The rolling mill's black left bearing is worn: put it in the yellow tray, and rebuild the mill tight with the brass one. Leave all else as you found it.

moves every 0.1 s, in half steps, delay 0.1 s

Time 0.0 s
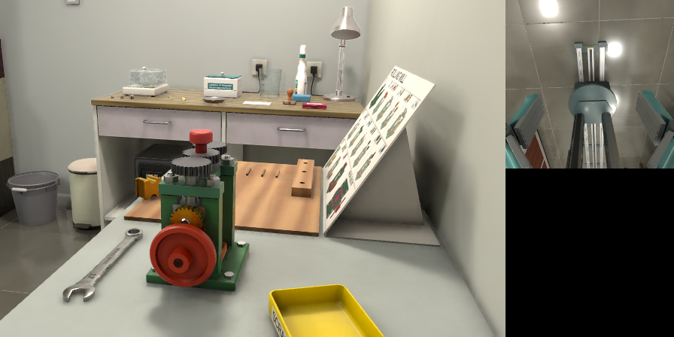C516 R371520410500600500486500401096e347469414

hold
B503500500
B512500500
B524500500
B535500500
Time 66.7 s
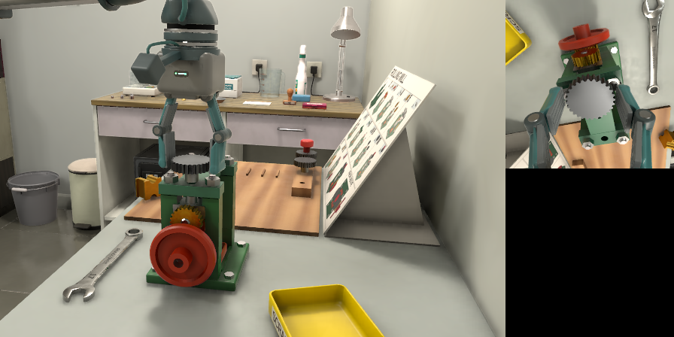C516 R475539395500600500410500543057e451484399

R500500500500632500500
R500500500500620500500
R500500500500600500500
R500498500500564500500
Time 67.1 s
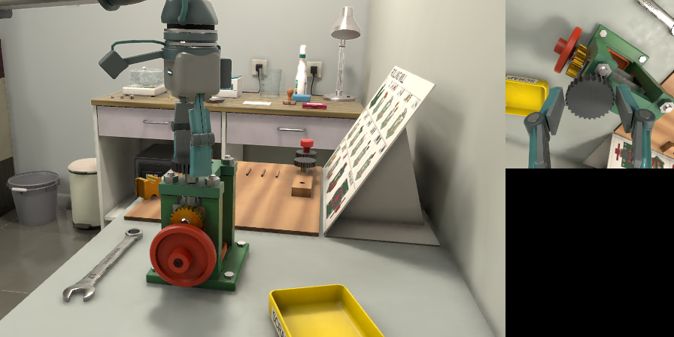C516 R475539395500600500466500594057e451484399

hold
hold
R500500500500502500460
R500502500500500500460
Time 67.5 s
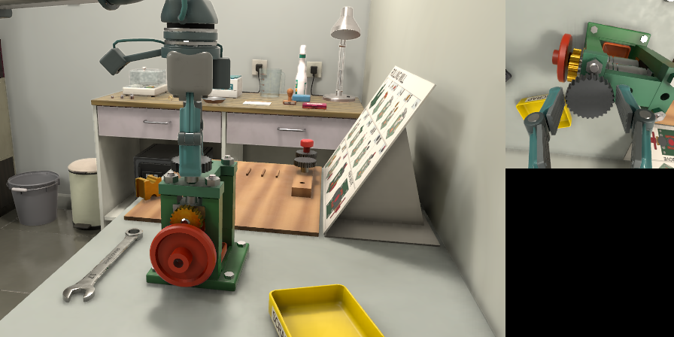C516 R475539395500600500493500600057e451484399

R500502500500500500460
R500500500500500500460
R500500500498500500490
R500500500498500500490
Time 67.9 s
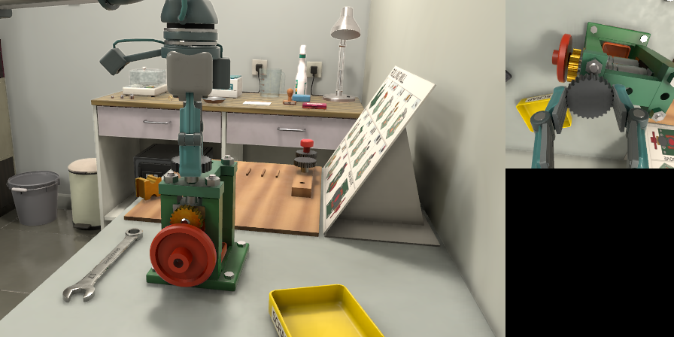C516 R475539395500600500494500600048e451484399

R500500500500500500490
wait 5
R500500500500460500500
R500500500500418500500
R500500500500384500500
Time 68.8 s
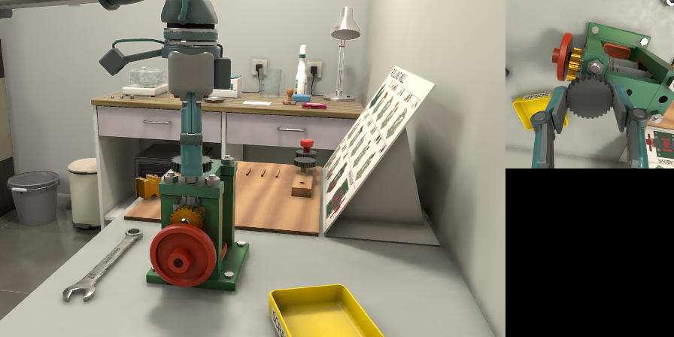C516 R475539395500600500482500598048e451484399

R500500500500372500500
R500500500500368500500
R500500500500366500500
R500500500500366500500
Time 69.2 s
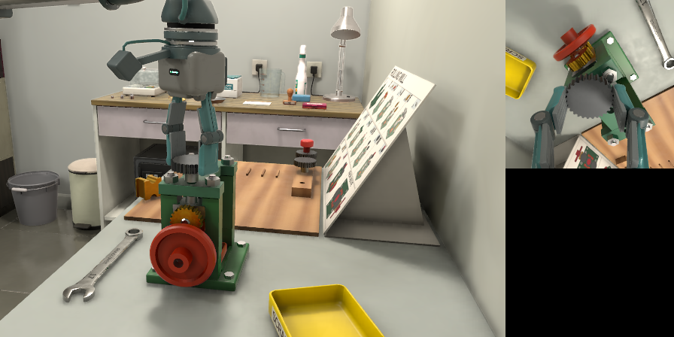C516 R475539395500600500420500559048e451484399

R500500500500366500500
R500500500500366500500
R500500500500364500500
R500500500500364500500
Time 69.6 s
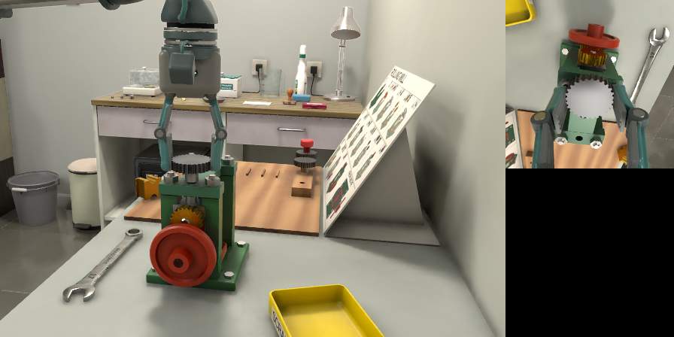C516 R475539395500600500401500483048e451484399

R502500500500364500500
R502500500500366500500
R502500500500366500500
R502500500500366500500
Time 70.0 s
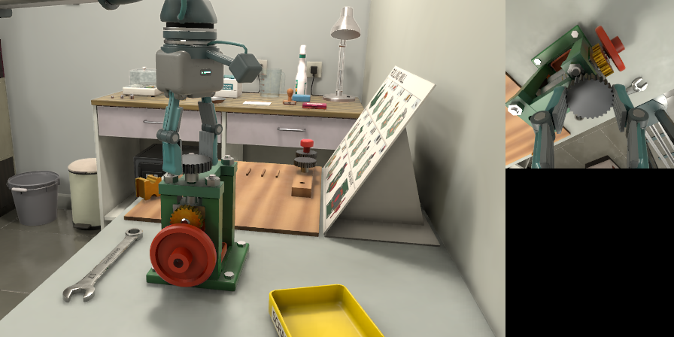C516 R475539395500600500444500417048e451484399

R502500500500366500500
R502500500500364500500
R502500500500364500500
R502500500500364500500
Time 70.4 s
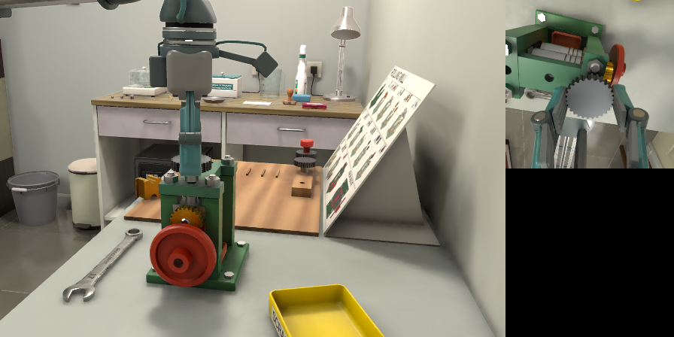C516 R475539395500600500521500402048e450484399

R502500500500366500500
R502500500500366500500
R502500502500366500500
R502500502500366500500
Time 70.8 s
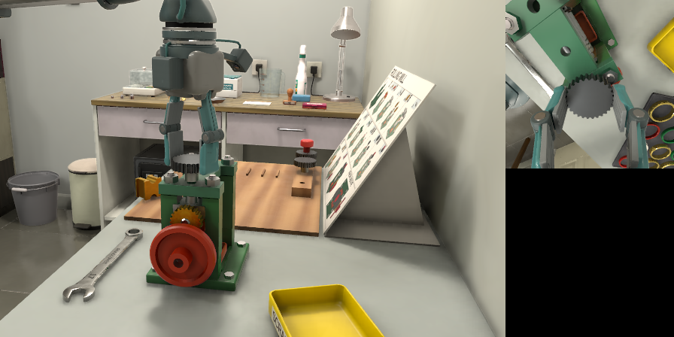C516 R475538395500600500585500447048e450484399

R502500502500364500500
R500500502500364500500
R500500502500364500500
R500500502500366500500
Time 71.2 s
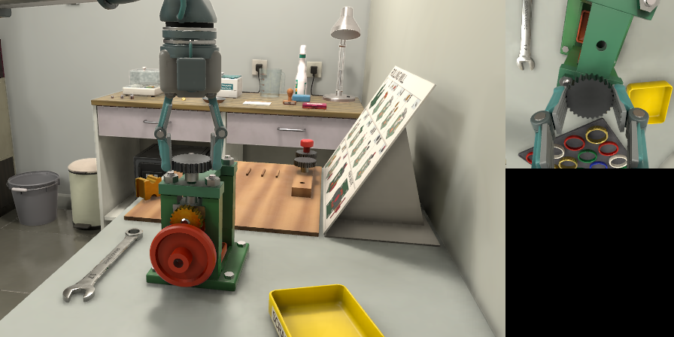C516 R475538395500600500597500525048e450484399

R500500500498368500500
R500500500498382500500
R500500500500400500510
R500500500500436500509
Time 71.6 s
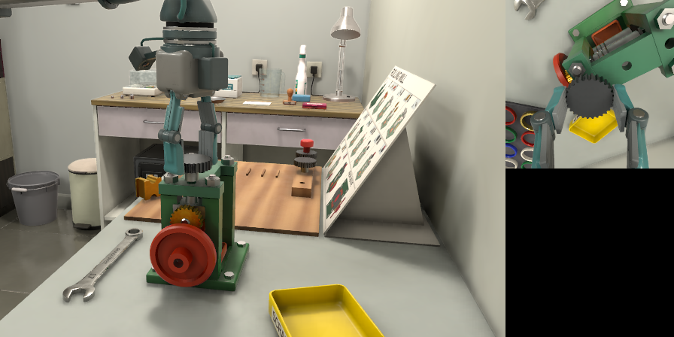C516 R475538395500600500553500585048e450484399

hold
R500500500498490500500
R500500500498504500500
R500500500500538500500
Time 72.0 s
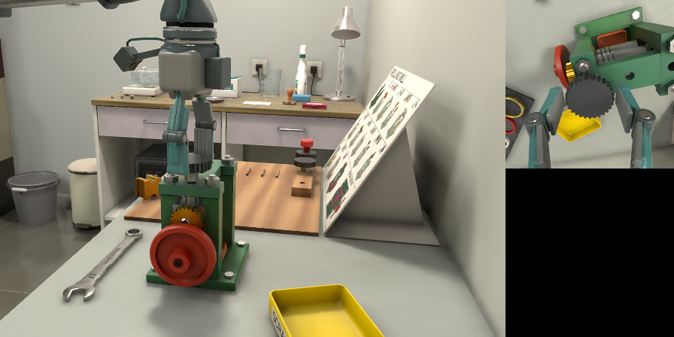C516 R475538395500600500535500594057e451484399

R500500500500574500500
R500500500500604500500
R500500500500618500500
R500500500500624500500
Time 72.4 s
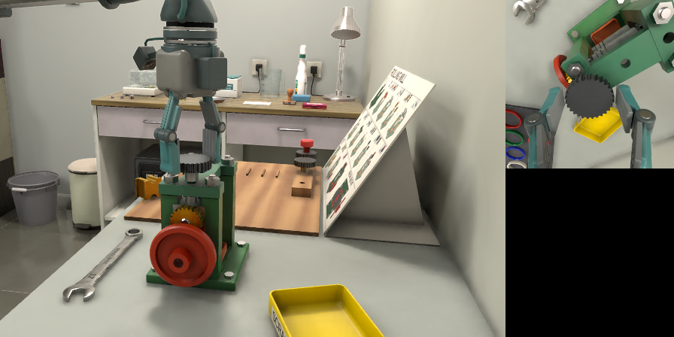C516 R475538395500600500571500570057e451484399

R500500500500626500500
R500500500500626500500
R500500500500626500500
R500500500500626500500
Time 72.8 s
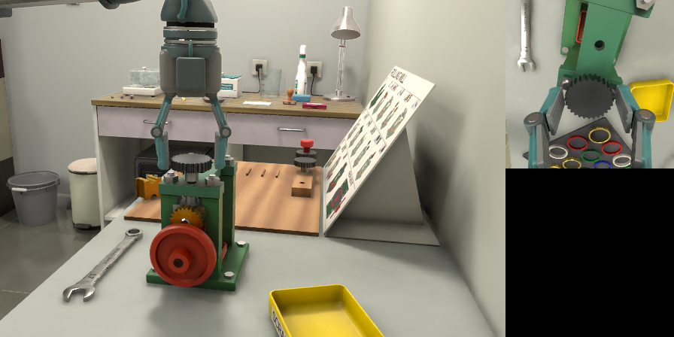C516 R475538395500600500600500503057e451484399

R500500500500624500500
R500500500500612500500
R500500500500592500500
R500500500500560500500
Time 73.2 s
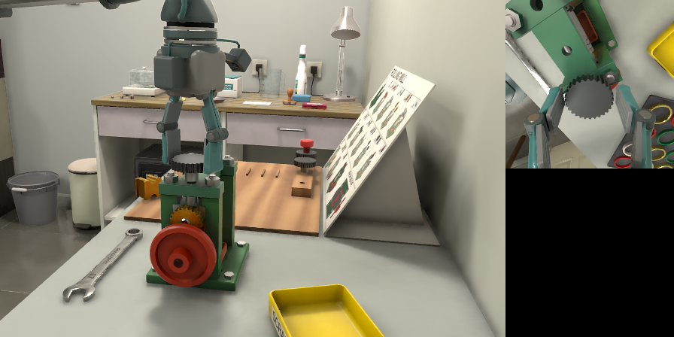C516 R475538395500600500577500437057e451484399

hold
hold
R500500500500502500460
R500500500500500500460
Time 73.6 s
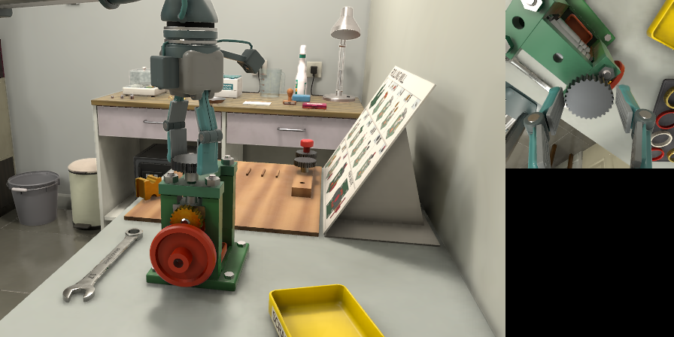C516 R475538395500600500564500423057e451484399

R500500500500500500460
hold
R500502500500500500460
R500502500500500500490
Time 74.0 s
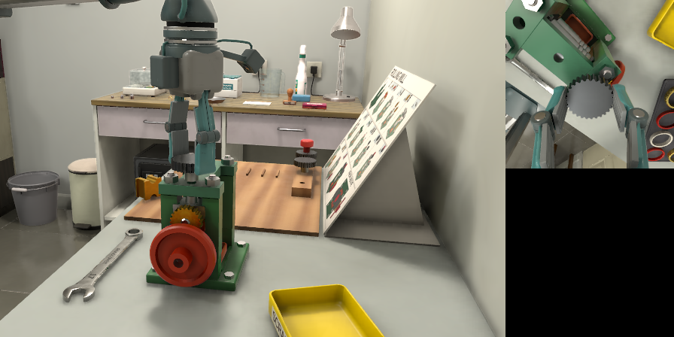C516 R475538395500600500564500423048e451484399

R500502500500500500490
R500502500500500500490
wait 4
R500502500500462500500
R500502500500424500500
R500502500500392500500
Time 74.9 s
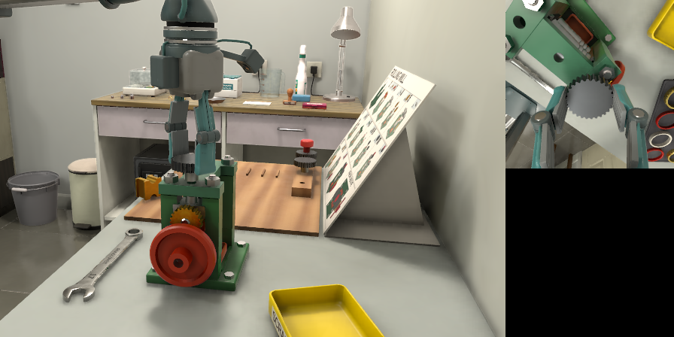C516 R475538395500600500567500426048e451484399

R500502500500380500500
R500502500500374500500
R500502500500372500500
R500502500500372500500
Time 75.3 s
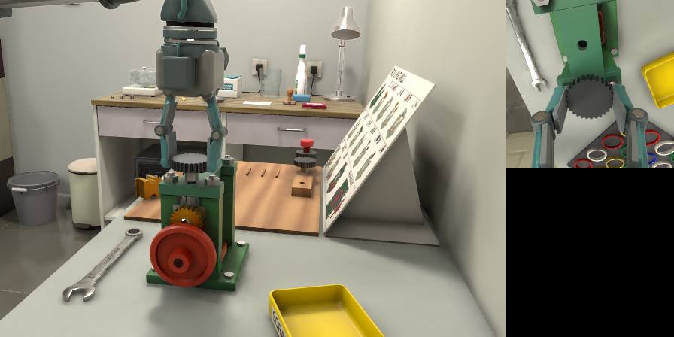C516 R475538395500600500599500484048e451484399

R500502500500372500500
R502502500500372500500
R502502500500374500500
R502502500500388500500
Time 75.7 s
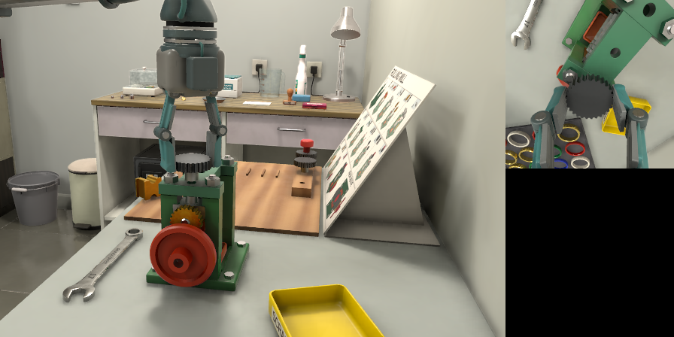C516 R475538395500600500583500556048e451484399

R500500500500408500500
R500498500500440500500
R500494500
hold
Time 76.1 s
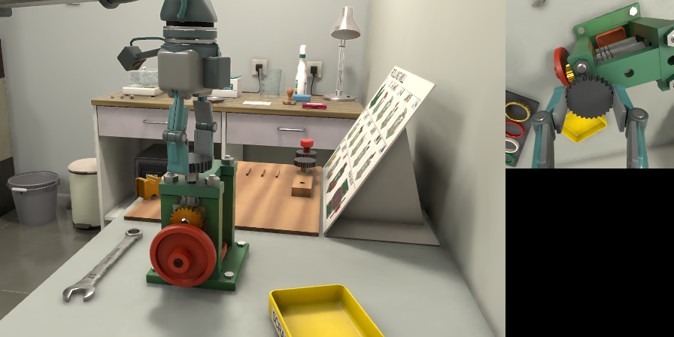C516 R475538395500600500539500592048e451483399

hold
hold
hold
R500482500
R500464502
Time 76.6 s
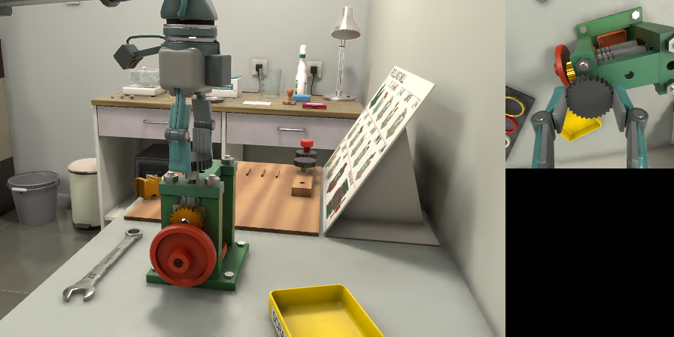C516 R475538395500600500535500594048e451483399

R501444504500504500500
R507432513500512500500
R520442541500536500500
R536464572500564500500
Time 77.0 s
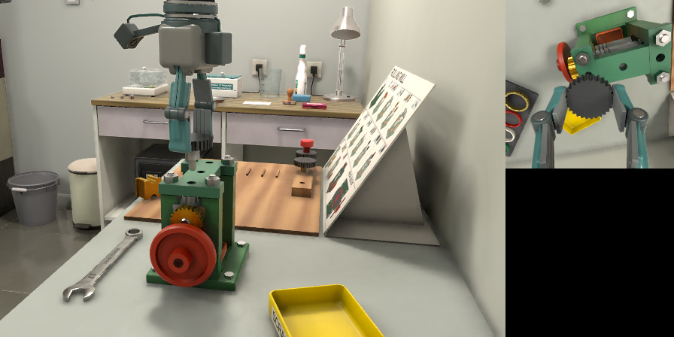C516 R476530396500600500537500593048e451476399

R548488599500586500500
R555502614500600500500
R557510617500606500500
R560514619500608500500
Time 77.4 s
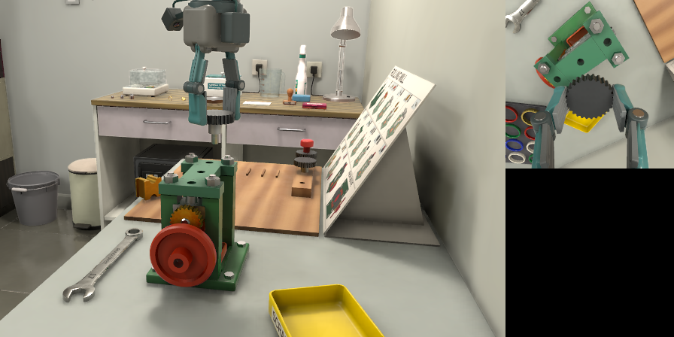C516 R483526411500600499574500568048e458473412

R560520619502608500500
R557526617502606500500
R557536615502604498500
R555544614500602500500
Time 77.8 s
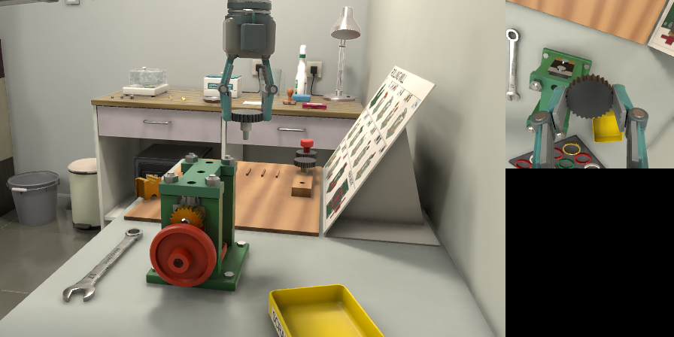C516 R493529431500600500600500510048e469475430

R554550612500602500500
R554550610500602500500
R554552610500602498500
R554550612500600498500
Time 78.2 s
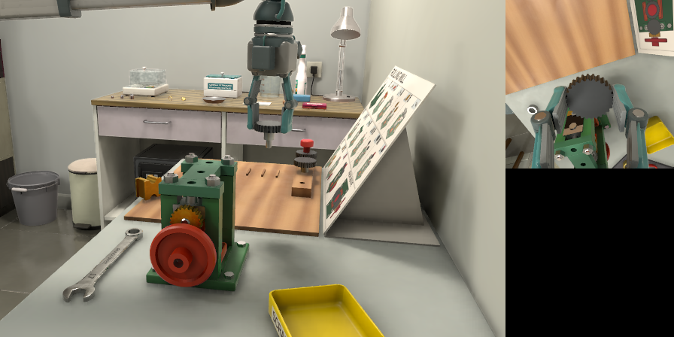C516 R503538451500600500587500451048e479483447

R554550612502600500500
R554552612502600500500
R554552610502602500500
R553552606500598500500
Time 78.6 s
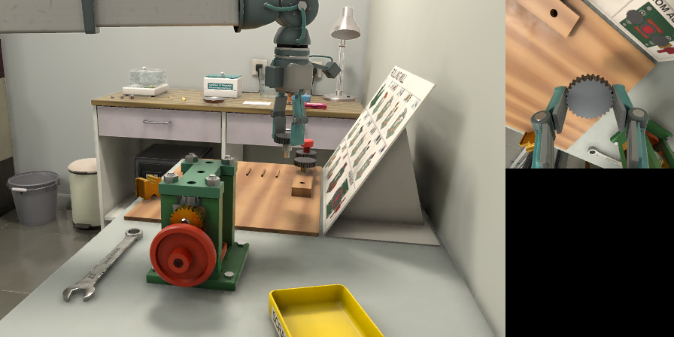C516 R513547470500600500544500410048e488491465

R544558591500584500500
R536560570500566500500
R521558543500540498500
R510546520
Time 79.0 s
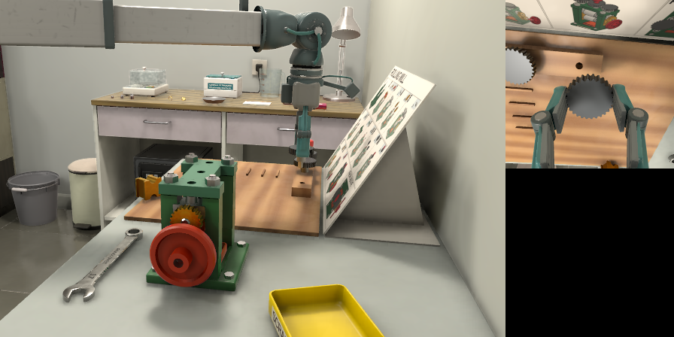C516 R521557487500600500494499400048e497500480

R501528506502506500500
hold
hold
R500498500500500500500
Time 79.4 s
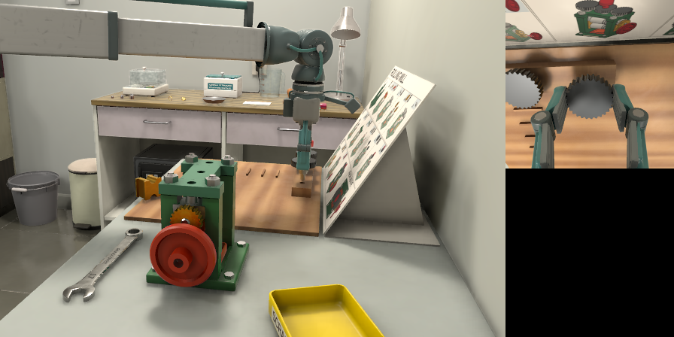C516 R522563489500600500485500401048e498505482

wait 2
R500502500
R500504500
R500508500
R500508500
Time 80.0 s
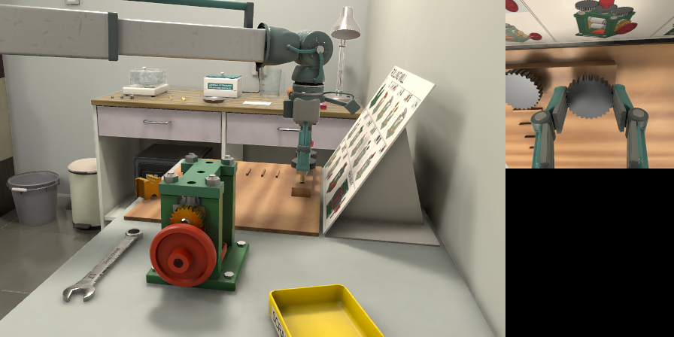C516 R522564489500600500485500401048e498506482

R500510498
R500510498
R500510500
R500508500
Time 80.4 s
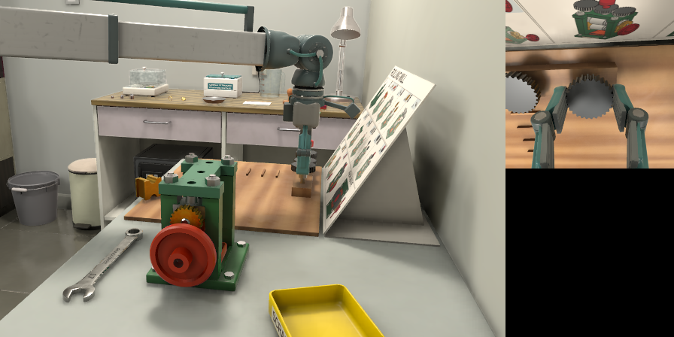C516 R522566489500600500485500401048e498508482

R500508500
R500510500
R500510500
R500510500
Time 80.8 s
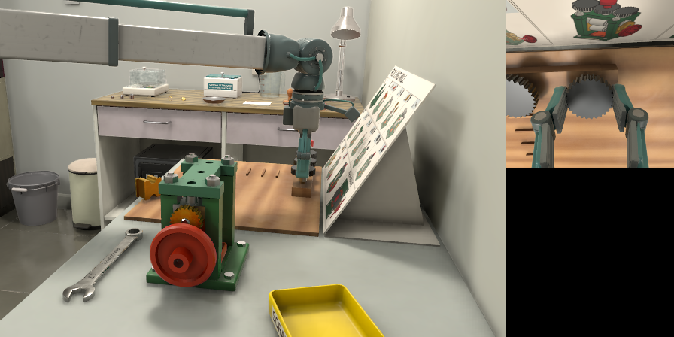C516 R522568489500600500485500401048e498509482

R500506500
hold
hold
R500504500500500500511
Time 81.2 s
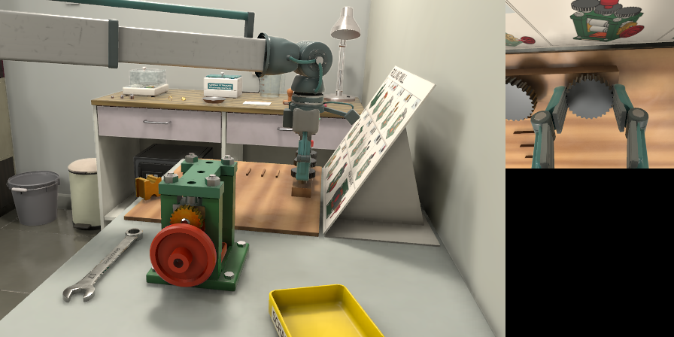C516 R522569489500600500485500401048e498510482

hold
hold
hold
hold
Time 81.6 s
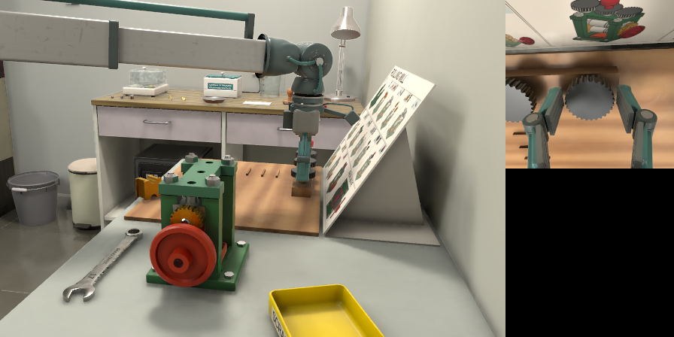C516 R522569489500600500485500401059e498511482

hold
R500484500
R498466498500502500500
R487442484500514500497
R475428464500530500494
